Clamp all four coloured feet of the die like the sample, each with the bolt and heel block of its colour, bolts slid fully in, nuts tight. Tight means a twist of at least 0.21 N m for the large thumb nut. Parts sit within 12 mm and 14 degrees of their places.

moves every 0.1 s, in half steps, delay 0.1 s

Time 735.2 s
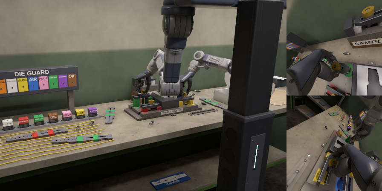C515 R563603631501600500410501456023t514528624i524564626m506566625r490540562l479539556e642567593 L502598626500600500591499458022t515471624i524433625m506436625r490460562l479460556e532571538

R499498497500602500500m499490496r500501497l500500498 L499498497500606500500
R499498497501602498500 L499498497501604498500r500499497l500499498e463498489
R500498496501600498500 L499498497501602498500
R500498496501598498500m500490496r500501498l500501499 L499498497500600500500
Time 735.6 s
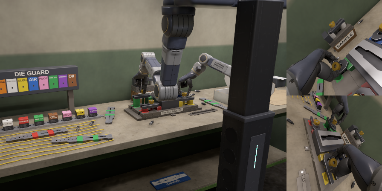C515 R563603631500600499409501541023t515527624i524564626m506566625r490541558l479540553e636576568 L501598627500600500525500403022t515471624i524433625m507436625r490460558l479460553e526573531

R500500496501596498500 L502498496500598500500r499499499l500499499
R502500496501592498500 L502498496500596500500
R502500496501590498500r499501499l500501499e501498550 L502498496500594500500
R501500498501590498500 L501498498498594499500t502480494r500499499l500500499
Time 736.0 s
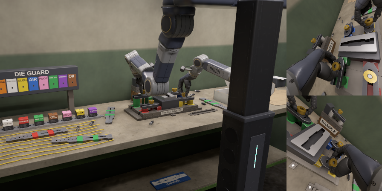C515 R563603630500600499458501591023t515527624i524564626m506566625r490541556l479541552e633576560 L501598627500600500454500411022t515471624i524433625m507436625r490458557l478459552e516568537

R499500497500594500500 L501498498498596499500
R500498500500596500500 L502498496501596498500
R501498498500596500500 L502498496501596498500
R499498497501570498500 L502496496500570500500
